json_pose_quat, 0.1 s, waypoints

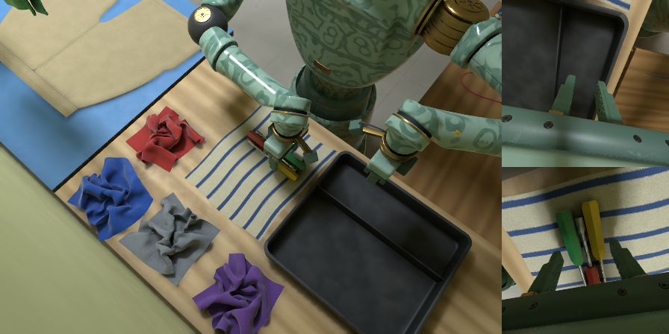R 463 97 36, -1 3 -100, 100 -2 -1, 68. L 412 305 149, -1 1 -100, -100 1 1, 30. Base. Camera 856 304 933, -32 -26 -91, -65 76 1
{"right": {"position": [0.463, 0.097, 0.036], "rotation": [0.012, -0.716, -0.698, -0.007], "gripper": 0.068}, "left": {"position": [0.412, 0.305, 0.149], "rotation": [0.000, -0.705, 0.709, 0.004], "gripper": 0.030}, "base": [0.000, 0.000, 0.000]}

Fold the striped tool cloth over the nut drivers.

{"right": {"position": [0.459, 0.092, 0.052], "rotation": [0.012, -0.715, -0.699, -0.005], "gripper": 0.063}, "left": {"position": [0.408, 0.295, 0.147]}, "base": [0.000, 0.000, -0.001]}
